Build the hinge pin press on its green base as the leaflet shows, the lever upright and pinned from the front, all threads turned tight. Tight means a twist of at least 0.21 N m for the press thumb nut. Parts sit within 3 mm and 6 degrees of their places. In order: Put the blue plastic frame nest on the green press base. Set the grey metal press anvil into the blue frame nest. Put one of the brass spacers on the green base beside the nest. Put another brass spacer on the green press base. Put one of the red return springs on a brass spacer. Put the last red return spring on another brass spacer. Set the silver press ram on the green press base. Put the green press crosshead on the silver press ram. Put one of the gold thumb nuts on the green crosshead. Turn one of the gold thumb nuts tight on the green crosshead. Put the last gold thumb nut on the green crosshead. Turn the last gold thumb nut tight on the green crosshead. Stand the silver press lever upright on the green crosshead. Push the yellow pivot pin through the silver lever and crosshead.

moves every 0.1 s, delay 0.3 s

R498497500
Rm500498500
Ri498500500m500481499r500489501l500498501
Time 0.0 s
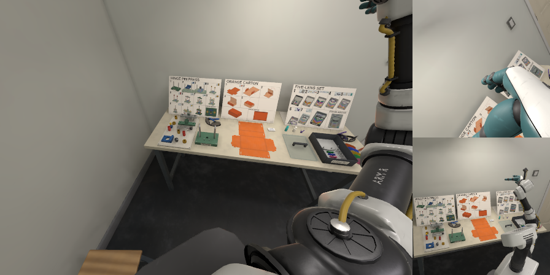C544 R594491378466527590594506533096t515488623i521606624m504606625r487607622l472604602e609552305 E473542

Ri496500500m500456485r500458494l502476507
Ri495500500m502446462r502437467l506446496
Rm502461457r503452448l507440467
Ri498500500m502485471l504464455
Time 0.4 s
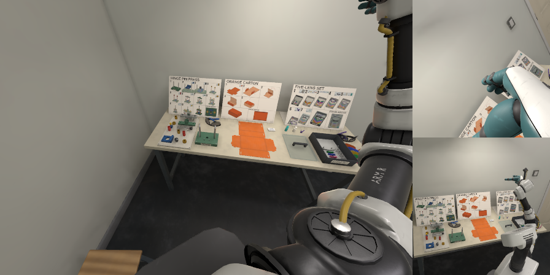C544 R594492378466527590594506533096t515488623i520606624m504592625r487598623l472602604e609552306 E473542

Rm501496488l501491467
Rm500499494l500501488
Rm500500496r500500495l501501495
R498494500l501501496e501497498
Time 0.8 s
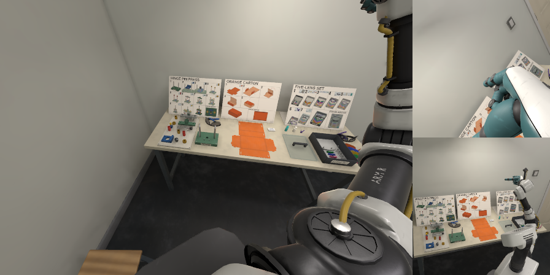C544 R594492378466527590594506533071t515488623i515605624m506544579r490540572l478537569e609552306 E473542

R498488499r500500498l501500498e503490496
R498479498r500500499l500500499e506479491
R497472499e513464478
R497467500e518452468
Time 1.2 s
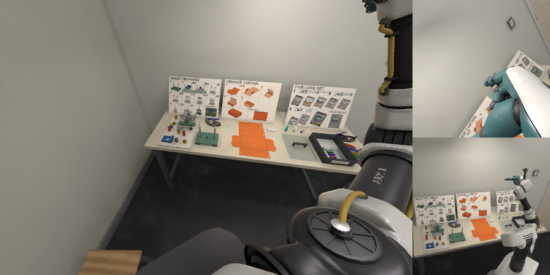C544 R594491378466527590594506533072t515488623i515606624m506544575r490540566l479539560e609552305 E473542

R498469500e510461480
R498473500e502475496
R497476502e500479501
R496478503e499482503
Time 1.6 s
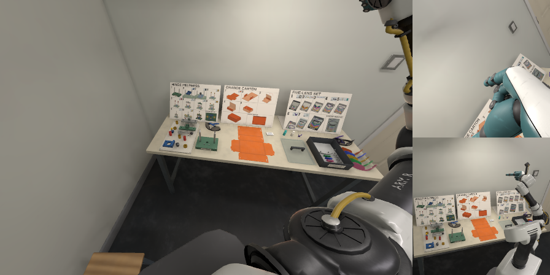C544 R593490379467527590594506533072t515488623i515606624m506544575r490540566l479539560e614547297 E473542

R497478502e499482503
R497480501e496489510
R498485501e488504525
hold
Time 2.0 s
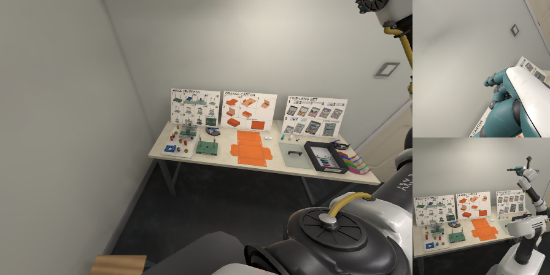C543 R592490381466527590594506533072t515488623i515606624m506544575r490540566l479539560e614544296 E473542

hold
hold
R498498499
hold
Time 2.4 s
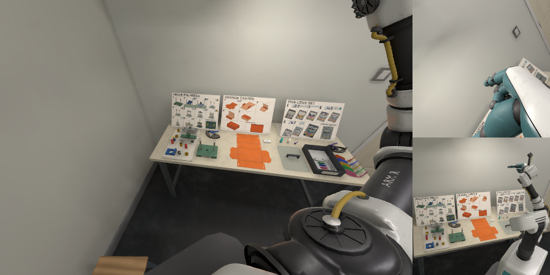C543 R592492381466527590594506534072t515488623i515606624m506544575r490540566l479539560e611549302 E473542

hold
R497498501
R493502506499499498500
R488508512498497496500
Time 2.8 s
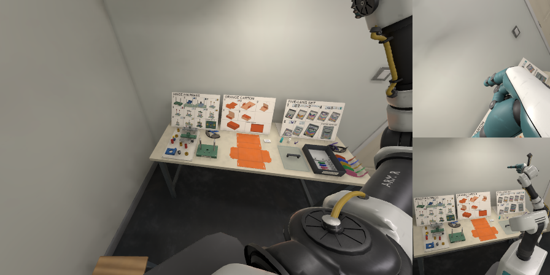C543 R592492381466527590594506533072t515488623i515606624m506544575r490540566l479539560e611549302 E473542

R483515519497495494500
R477523525496494493500
R471531529495493491500
R466540532494491490500e488524515
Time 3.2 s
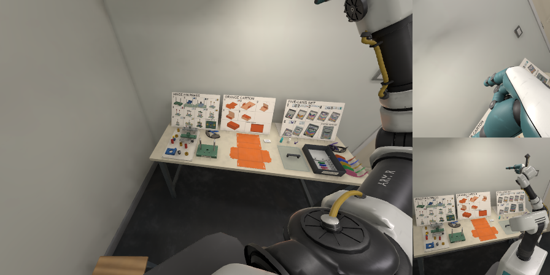C543 R589495384465530589593503536072t515488623i515606624m506544575r490540566l479539560e611550303 E473542

R464548533494489489500e483532518
R460558534493488488500e482537516
R458568531493488487500e484539510
R458574526493487487500e484542505
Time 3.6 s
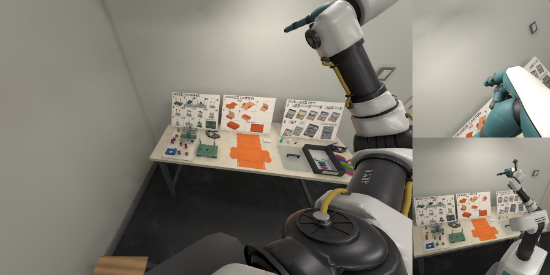C543 R578512396460542582588494547072t515488623i515606624m506544575r490540566l479539560e607557308 E473542

R461579521493487488500e484544499
R468582516494490489500
R475583512496493491500
R480584506497494492500
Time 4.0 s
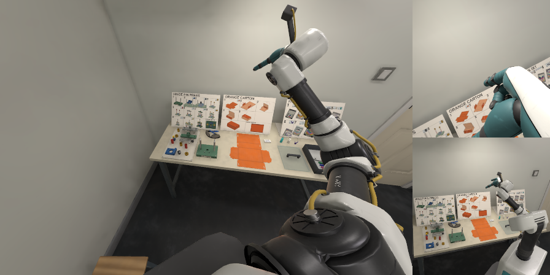C543 R561542407455557569576484563072t515488623i515606624m506544575r490540566l479539560e600574313 E473542

R483585499497495493500
R486584492497495493500
R488582485496495492500
R490578479496495492500
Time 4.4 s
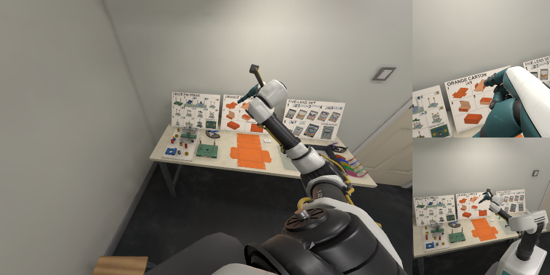C543 R551579411457567560566479572072t515488623i515606624m506544575r490540566l479539560e593594308 E473542

R492573475496496492500
R494566472497496493500
R495558471497496494500
R496549472497496494500
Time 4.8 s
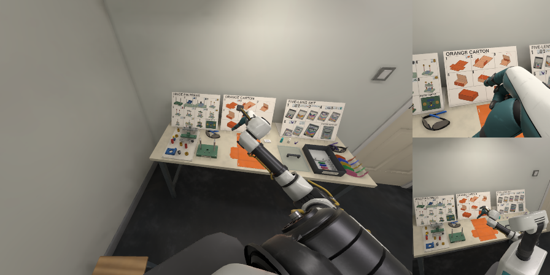C543 R547613405461575553559476577072t515488623i515606624m506544575r490540566l479539560e588611295 E473542

R497541475497496495500
R497531479497497496500
R498522484498498497500
R498513490
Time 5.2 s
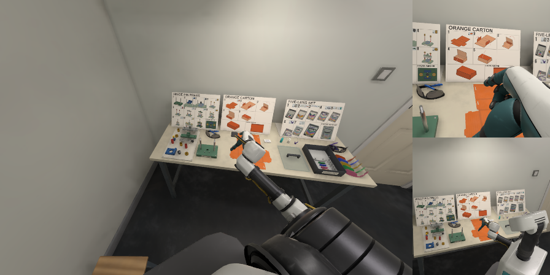C543 R546637393465581548552474581072t515488623i515606624m506544575r490540566l479539560e586620280 E473542

R499505495
R499500499
hold
hold
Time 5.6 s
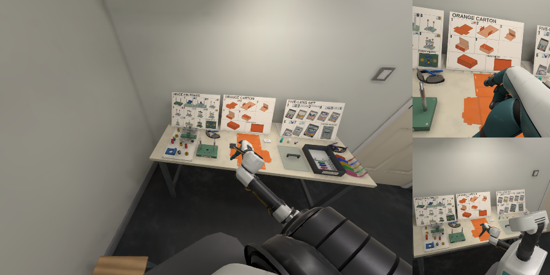C543 R546646387467583545549474583072t515488623i515606624m506544575r490540566l479539560e585623273 E473542

hold
hold
hold
R498497499
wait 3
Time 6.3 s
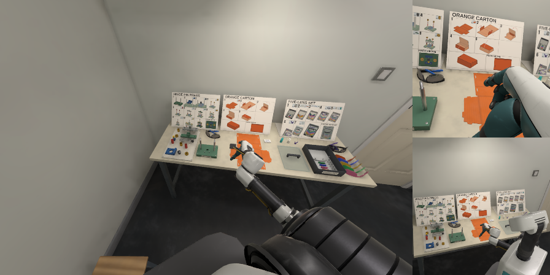C543 R546646387467583545549474583072t515488623i515606624m506544575r490540566l479539560e585623272 E473542

B502499505
B508495517
B515490532
B521485546
B527482558
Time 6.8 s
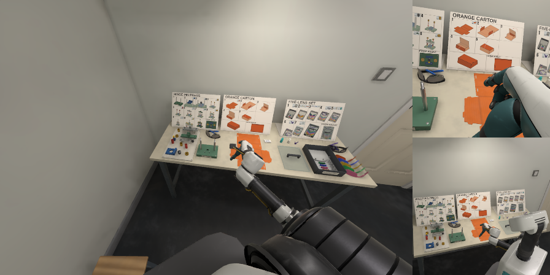C543 R546646387467583545549474583072t515488623i515606624m506544575r490540566l479539560e585623273 E473542

B531480565
B533480569
B532480568
B529482563
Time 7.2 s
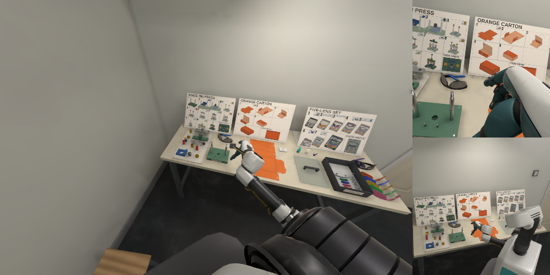C543 R546646388467583545549474583072t515488623i515606624m506544575r490540566l479539560e584623274 E473542

B524485553
B519488540
R499496497500500500500 B512492525
hold
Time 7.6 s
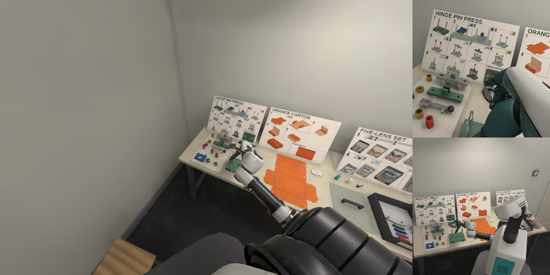C543 R545646386467583545549474583072t515488623i515606624m506544575r490540566l479539560e584623271 E473542

hold
hold
hold
hold
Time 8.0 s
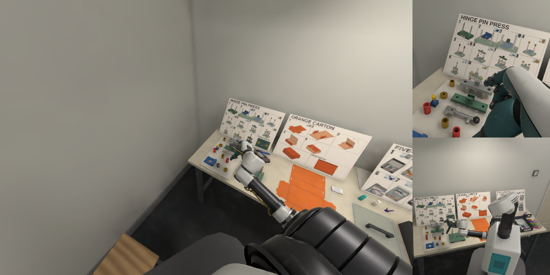C543 R545646386467583545549474583072t515488623i515606624m506544575r490540566l479539560e585623270 E473542

hold
E491505
E470518
E448530
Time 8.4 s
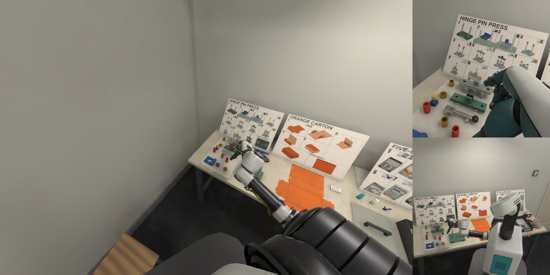C543 R545646387467583545549474583072t515488623i515606624m506544575r490540566l479539560e585623273 E473542

E442534
E457525
hold
hold
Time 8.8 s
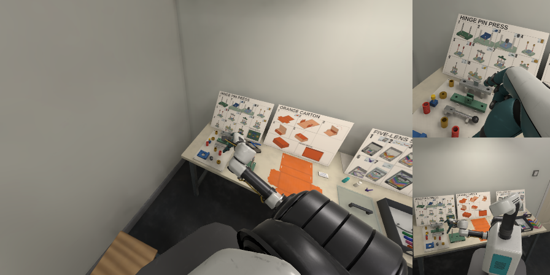C546 R530645391463583541540474588072t515488623i515606624m506544575r490540566l479539560e580622281 E467546

hold
hold
hold
hold
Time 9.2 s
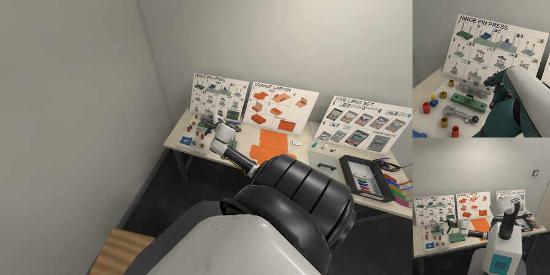C551 R506644394457583536527474593072t515488623i515606624m506544575r490540566l479539560e572620293 E459551

R494502501498501498500
R488507502496501495500t500501500i500499500
R481511503494502493500t500508502i500493502m500500499r500501499l500500499
R478513504493502492500t500504501i500496501r500501500l500501500
R476514505492502491500t500503501l500500501
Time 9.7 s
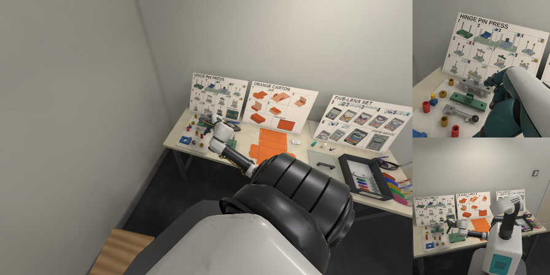C551 R504644394458584534527475593072t515488623i515605624m506544575r490540566l479539560e570621293 E459551

R475515505491502491500t500504500i500496500l500500501
R474516505491503490500t500510502i500489502r500500499l500500499
R474516505491503490500t500503500i500495500r500499500l501500500
R474516505491503490500t500502499i500497499
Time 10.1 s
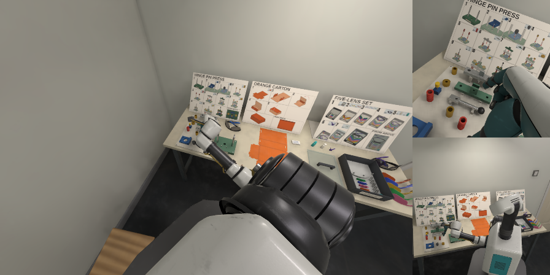C551 R497651396470592526527482595064t515493624i515600625m506544574r490541566l479539560e552628294 E459551

R474516505491503490500i500499499r500500501
R476515504492502491500t500503500i500497500
R477513504492502492500
R480512503493502492500t500510501i500489501m500500499r500500499l500500499
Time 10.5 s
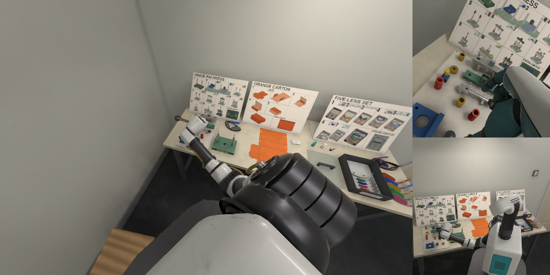C551 R486659398484598514529491595054t515499625i515592625m506544574r490540566l479539560e530628298 E459551

R483510503494502493500t500503500i500499500m500500501r499500500
R488507501496501495500t500508500i500491500m500500499r500500499
R492503500498501497500t500498499i500505499m500500501r500500501
Rr500500501
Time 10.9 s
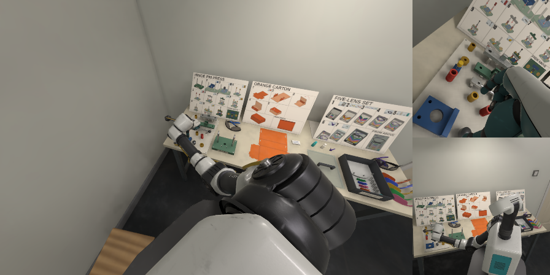C551 R478665399497600503531498595044t515506625i515585626m506544573r490540566l479539559e514623304 E459551

R499498499l500500501
R500498499
hold
Rr500500499
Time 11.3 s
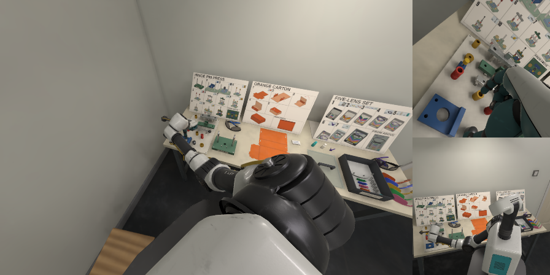C551 R475667400500600500532500595046t515505624i515589625m506544574r490540567l479539559e508619306 E459551

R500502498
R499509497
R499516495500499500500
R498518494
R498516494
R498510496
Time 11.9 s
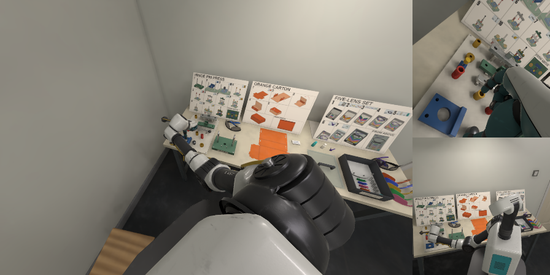C551 R475669400500600500532500595047t515504624i515590625m506544574r490540566l479539560e508619306 E459551

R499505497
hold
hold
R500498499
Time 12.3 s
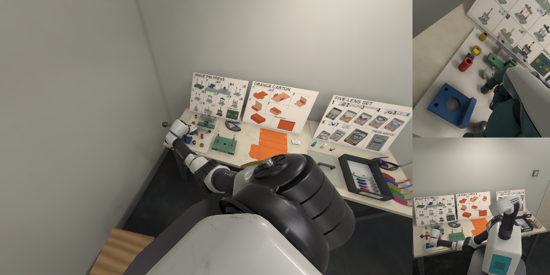C551 R475676398500600500531500595047t515504624i515590625m506544574r490540566l479539560e508620305 E459551

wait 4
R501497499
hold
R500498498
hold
